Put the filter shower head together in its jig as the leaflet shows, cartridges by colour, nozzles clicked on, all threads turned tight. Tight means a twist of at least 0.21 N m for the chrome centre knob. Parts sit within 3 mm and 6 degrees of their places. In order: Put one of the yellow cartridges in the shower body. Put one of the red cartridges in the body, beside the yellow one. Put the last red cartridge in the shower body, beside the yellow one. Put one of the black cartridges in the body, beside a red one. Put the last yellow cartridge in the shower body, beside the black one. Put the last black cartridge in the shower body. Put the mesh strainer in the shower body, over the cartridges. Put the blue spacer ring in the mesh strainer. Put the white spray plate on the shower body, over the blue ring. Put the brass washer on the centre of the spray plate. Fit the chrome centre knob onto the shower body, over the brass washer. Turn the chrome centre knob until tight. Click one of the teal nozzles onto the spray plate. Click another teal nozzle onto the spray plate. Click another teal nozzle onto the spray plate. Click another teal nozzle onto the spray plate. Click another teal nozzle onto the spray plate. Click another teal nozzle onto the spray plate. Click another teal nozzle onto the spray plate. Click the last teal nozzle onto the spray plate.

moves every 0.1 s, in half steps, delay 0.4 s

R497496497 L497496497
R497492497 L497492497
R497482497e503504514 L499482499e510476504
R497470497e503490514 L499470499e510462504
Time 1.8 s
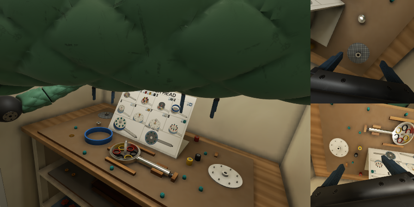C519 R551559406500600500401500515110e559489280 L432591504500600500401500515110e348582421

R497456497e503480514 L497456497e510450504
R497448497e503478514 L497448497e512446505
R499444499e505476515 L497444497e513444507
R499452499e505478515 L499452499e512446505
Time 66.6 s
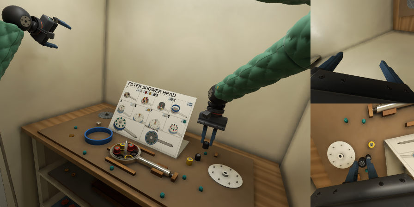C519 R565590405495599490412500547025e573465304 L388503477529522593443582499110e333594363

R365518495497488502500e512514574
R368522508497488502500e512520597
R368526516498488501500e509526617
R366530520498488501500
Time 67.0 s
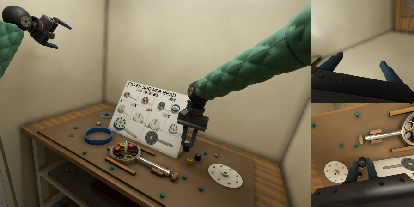C519 R539590395495599489410500543025e573464303 L388503477529522593443582499110e333594363

R371530519498490501500
R378530518498488501500
R385532515498488501500
R411532513e479532614
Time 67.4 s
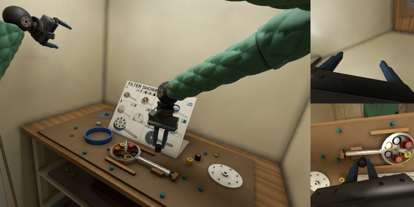C519 R511595398495599486406500534025e575469326 L388503477529522593443582499110e334594364

R432530510
R459524506
R477518500500498500500
R490508497
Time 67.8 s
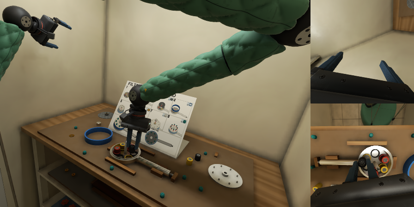C519 R487603402496599485404500527025e572477353 L388503477529522593443582499110e334594363

hold
hold
hold
R499496498
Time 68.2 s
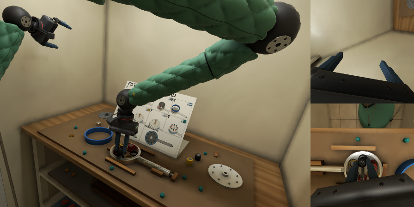C519 R479608403496599485403500526025e570480362 L388503477529522593443582499110e334594363

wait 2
R500504497
R500510497
R500512497
R499510498
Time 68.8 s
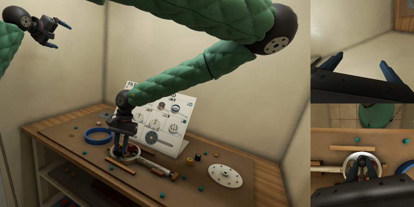C519 R479608403496599485403500526025e570480362 L388503477529522593443582499110e334594363

R499506498
hold
hold
hold
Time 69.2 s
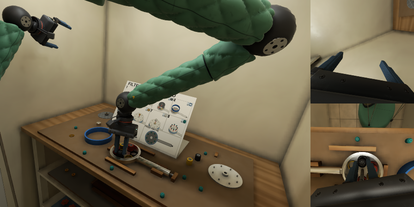C519 R479611403496599485403500526025e569481363 L388503477529522593443582499110e334594363

R499498498500500500510
R499498498500500500505
hold
hold
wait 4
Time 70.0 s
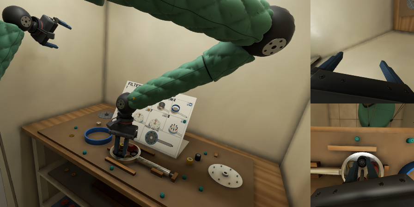C519 R479611403496599484403500526025e569481363 L388503477529522593443582499110e334594363

R500490497500500500510
R508478494500502500500
R530472490502516496500
R561474484504542492500
R588478480507560490500
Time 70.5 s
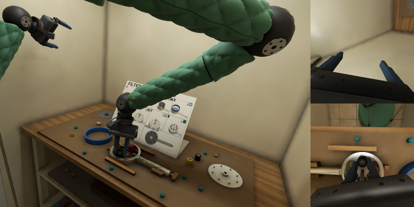C519 R479611403496599484403500526030e569481363 L388503477529522593443582499110e334594363

R606480477510570490500
R615482482513574490500
R620484491514574492500e506466390
R621488500512576493500e500474404
